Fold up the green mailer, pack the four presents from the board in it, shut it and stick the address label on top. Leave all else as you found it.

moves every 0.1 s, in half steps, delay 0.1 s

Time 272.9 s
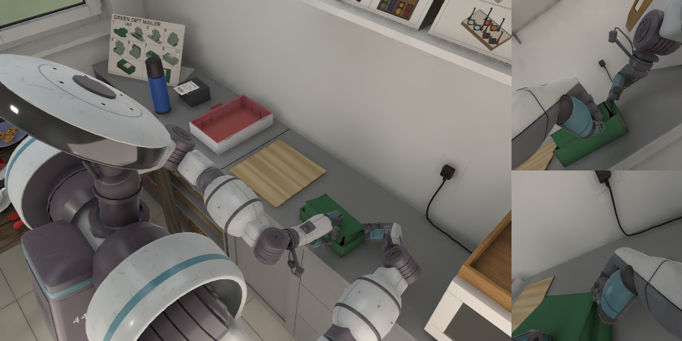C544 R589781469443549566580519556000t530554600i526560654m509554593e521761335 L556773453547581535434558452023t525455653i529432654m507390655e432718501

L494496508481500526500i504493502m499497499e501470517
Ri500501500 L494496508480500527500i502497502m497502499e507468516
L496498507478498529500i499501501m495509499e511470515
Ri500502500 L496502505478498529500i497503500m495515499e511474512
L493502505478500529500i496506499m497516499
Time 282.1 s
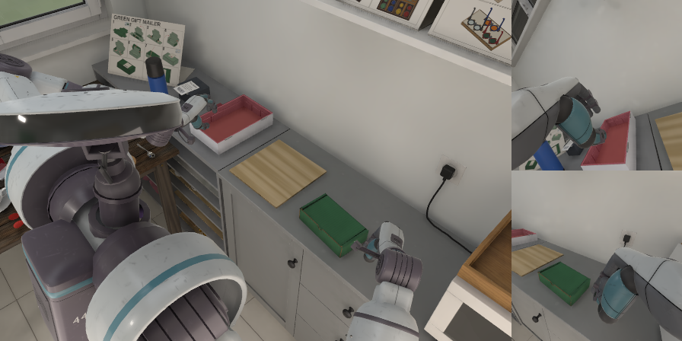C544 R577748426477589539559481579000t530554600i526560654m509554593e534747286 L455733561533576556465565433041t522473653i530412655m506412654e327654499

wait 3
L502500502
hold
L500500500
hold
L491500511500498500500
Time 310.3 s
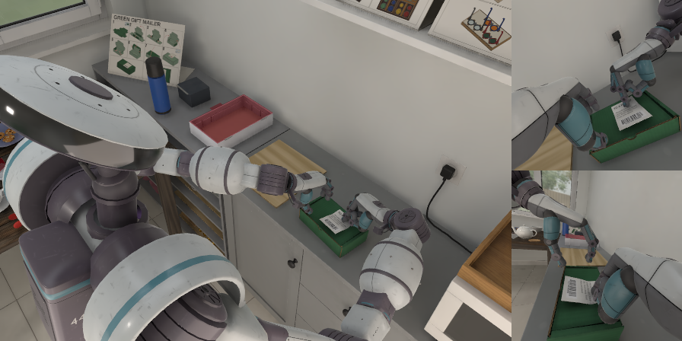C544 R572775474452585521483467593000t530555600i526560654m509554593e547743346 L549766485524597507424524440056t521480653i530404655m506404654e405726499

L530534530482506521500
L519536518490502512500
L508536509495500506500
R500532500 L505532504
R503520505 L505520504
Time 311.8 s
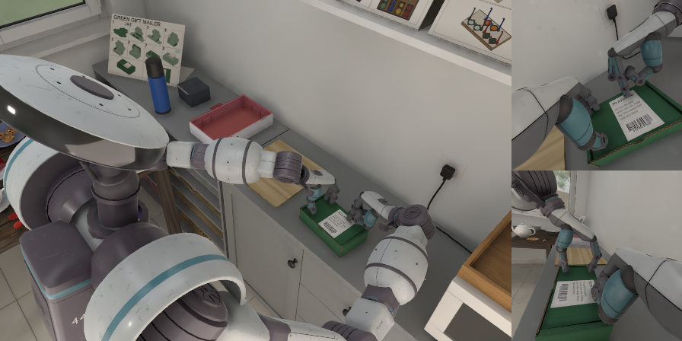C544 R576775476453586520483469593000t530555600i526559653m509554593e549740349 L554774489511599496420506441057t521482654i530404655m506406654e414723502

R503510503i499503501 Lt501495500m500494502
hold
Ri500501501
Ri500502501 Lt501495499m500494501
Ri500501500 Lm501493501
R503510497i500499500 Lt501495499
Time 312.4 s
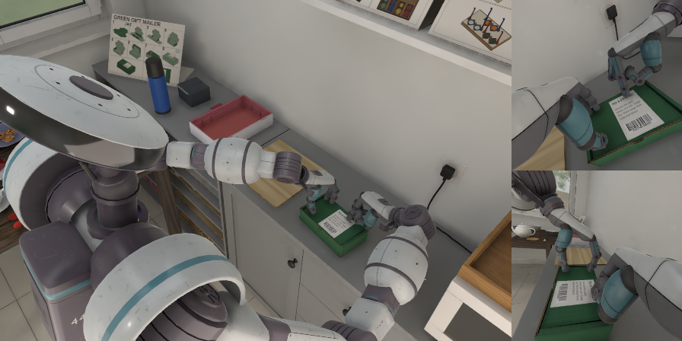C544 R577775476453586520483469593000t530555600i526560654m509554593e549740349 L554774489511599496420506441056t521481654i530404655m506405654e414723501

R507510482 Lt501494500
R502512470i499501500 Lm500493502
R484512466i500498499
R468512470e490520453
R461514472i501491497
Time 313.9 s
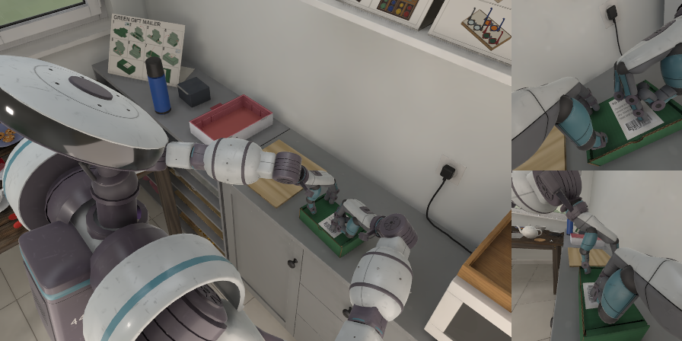C544 R562775469453586520483469594000t530555600i527552650m509554593e544747337 L554774489511599496420507441055t521479653i530404655m506404655e413723501

R545508533 Lt501497500
R543508533 Lt501498500
R533508535
R515508541i500501500 Lm499493502
R495510537 Lt501499500
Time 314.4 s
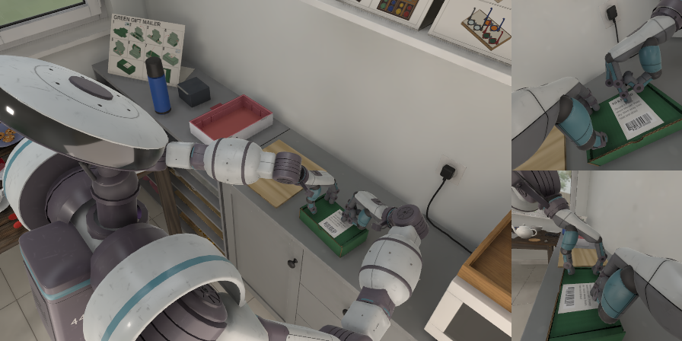C544 R572775477452586520483469593000t530555600i527552650m509554593e547741349 L554774489511599496420507441055t521479653i530404655m506404655e413723501

R479510522
R467510501 Lm500493502
R462512483
R460512477i500501501 Lt502499500
R459514474i500499500
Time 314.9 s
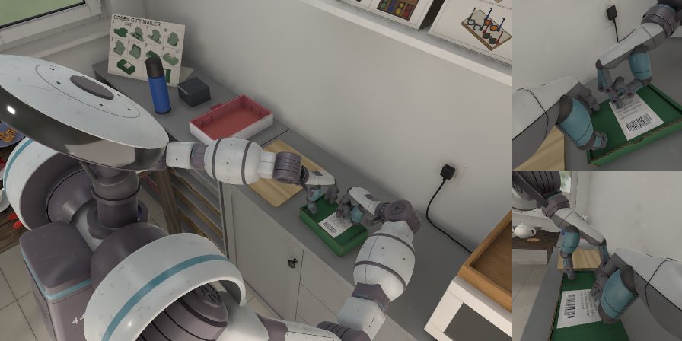C544 R566775480453586520483469594000t530555600i527553650m509554593e545743349 L554774489511599496420507441055t521479653i530404655m506404654e413723501

R459514474i500498499 Lm500492502
R458514472i500497499
R462514476 Lt502500500
R479514488i500497499
hold
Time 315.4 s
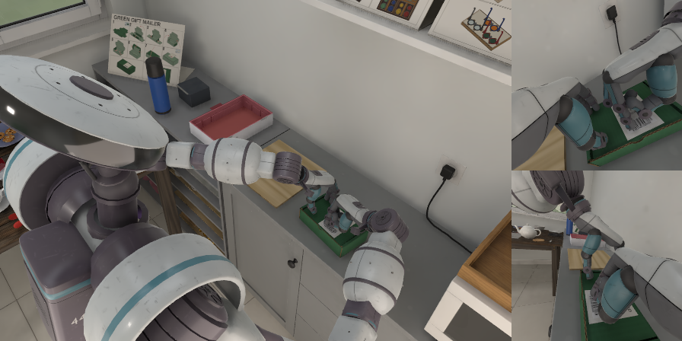C544 R556775473453586520483469593000t530555600i527554651m509554593e541749338 L554774489511599496420507441055t521479653i530404655m506404654e413723501

hold
R501512514
R503512524 Lt501500500
R517512530 Lt501501500
R530510530t500501500i500501500
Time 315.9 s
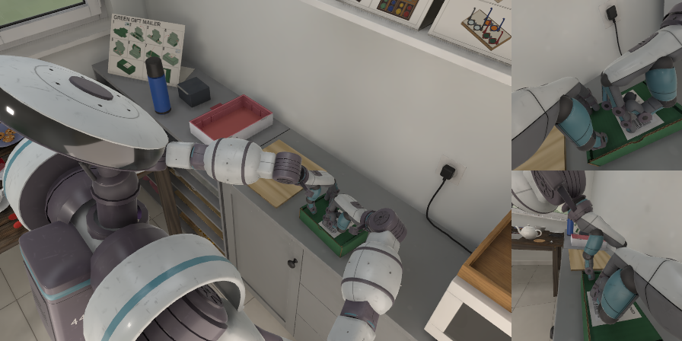C544 R555775474453586520483469593000t529554600i528550650m509554593e541749340 L554774489511599496420507441055t521479653i530404655m506404654e413723501

R538510529i500502501
R539510528i499502501
R539508528 Lt501502501
R538508527i499502501
R539508528 Lm500492502
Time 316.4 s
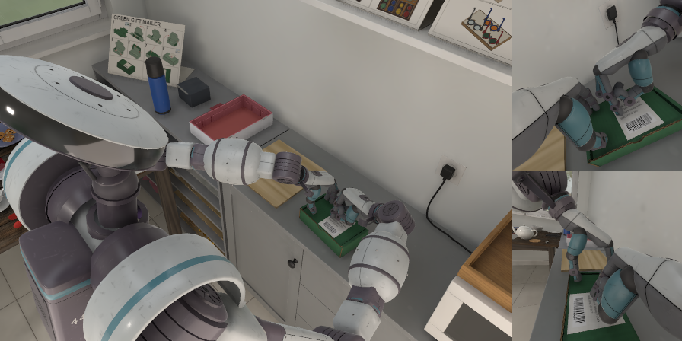C544 R563775481452586520483469594000t529554600i527551650m509554593e544744349 L554774489512599496420507441055t521479653i530404655m506404654e413723501

R536508525i499502501
R524510518
hold
hold
R503510503i499502501
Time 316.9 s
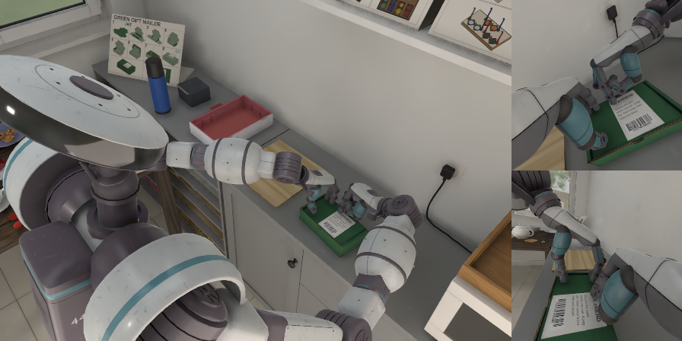C544 R570775485452586520483469593000t529554600i527552651m509554593e546740356 L554774489511599496420507441056t521480653i530404655m506403654e414723501

R503506503 L500518503t501504500i500498500m500491502
R504482495i499502501 L500498503t501509500i500495500m500487501
R502454486498504499500i499503500 L499476504t501514500i500492500m499482501
R496436468497510497500i500502501 L496454505t500513500i500490500m499481500
R483438449494518498500e509510418 L486446501500500497500t499509500i500489500m500494499e486474517
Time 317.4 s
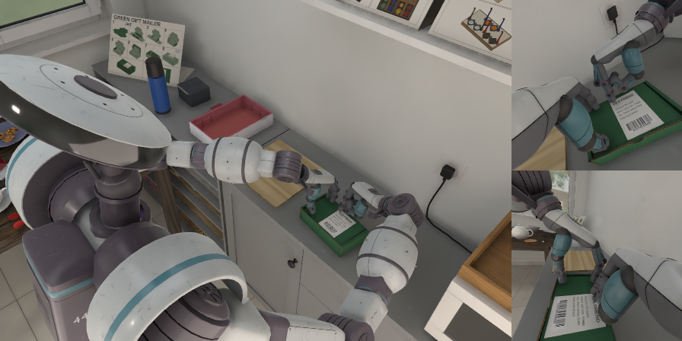C544 R570770484453586520484470594000t529554600i526558653m509554593e548740353 L554772490511599496420506441072t522487653i530399655m506391656e413722502

R473448433491526498500i500501500 L467454501502500494500t499506500i500491500
R468450426490532497500 L452458507504500493500m501504499
R467454425490534497500 L438464508502498491500
R467456425491534498500i500501500 L430464512502498488500
R468464420494534498500 L424468512503498487500
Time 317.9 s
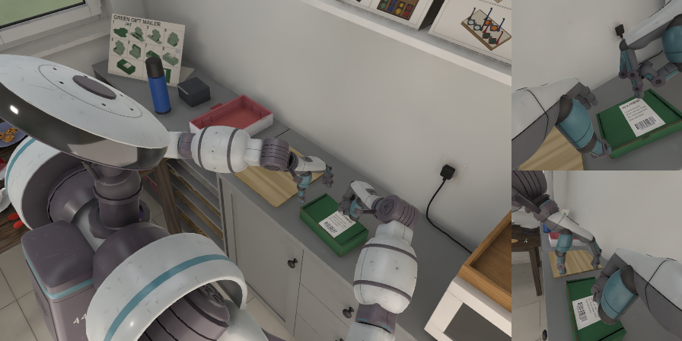C544 R565754467463590524507477597000t529554600i526559653m509554593e548744327 L545758491517598498421513441091t521498653i530387655m506386654e402717506

R467470418494536498500e468520410 L424466512505498488500
R466474416496536499500 L424468509505498488500e410462508
R467476418497536497500 L424466509505498488500
R467478418497534497500 L426466511505498488500
R469480422497532497500 L430470509503498490500
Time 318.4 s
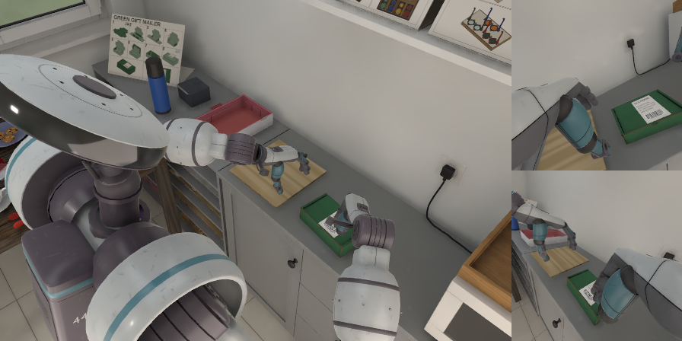C544 R557745445474592531539480590000t529554600i526559653m509554593e540748303 L525747495529596503424525440091t521498653i530387655m506386654e377708508

R482488450498520499500 L456484505501500493500
L485496503
R503508503
R505506504497500500500
hold
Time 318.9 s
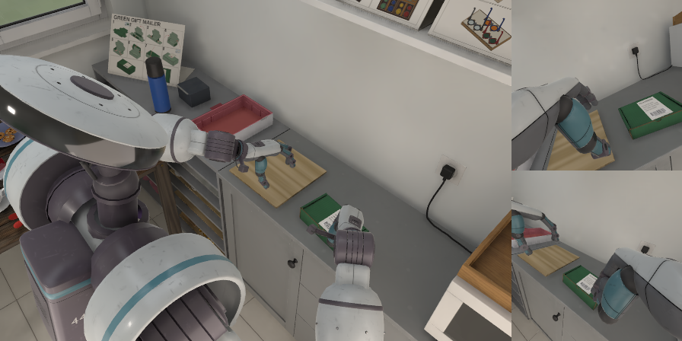C544 R553742435481592534552480583000t529554600i526559653m509554593e534750293 L516743496535594505426531440091t521498653i530387655m506386654e365702508

hold
hold
hold
R500502500 L500504500
L497504500
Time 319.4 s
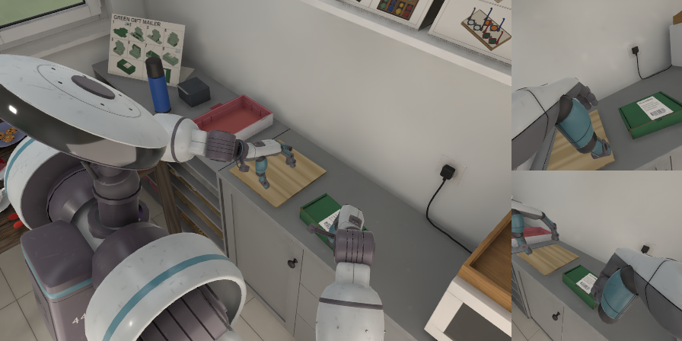C544 R553742435481592534552480583000t529554600i526559653m509554593e534750294 L516743496535594504426530440091t521498653i530387655m506386654e365702508

R497500500
hold
L498500499
hold
hold
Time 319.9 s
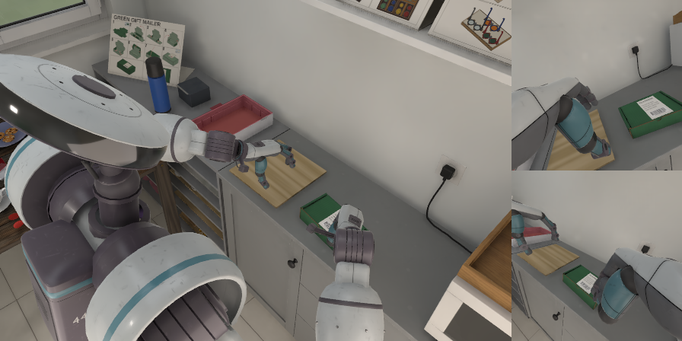C544 R553742435481592534552481583000t529554600i526559653m509554593e534750294 L515743496535594504426530440091t521498653i530387655m506386654e364702508

hold
hold
hold
hold
hold
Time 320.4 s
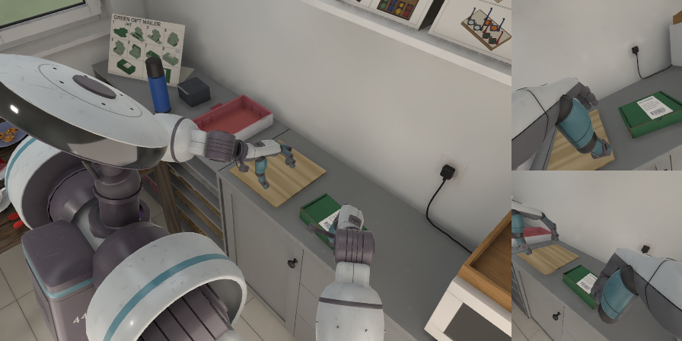C544 R553742435481592534552481583000t529554600i526559653m509554593e534750294 L515743496535594504426530440091t521498653i530387655m506386654e364702508

hold
hold
hold
hold
hold
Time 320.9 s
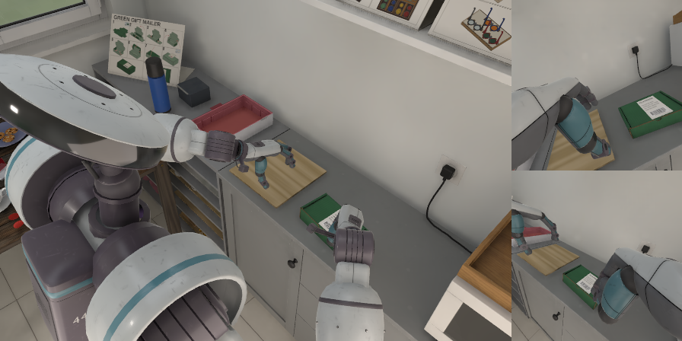C544 R553742435481592534552481583000t529554600i526559653m509554593e534750294 L515743496535594504426530440091t521498653i530387655m506386654e364702508

done
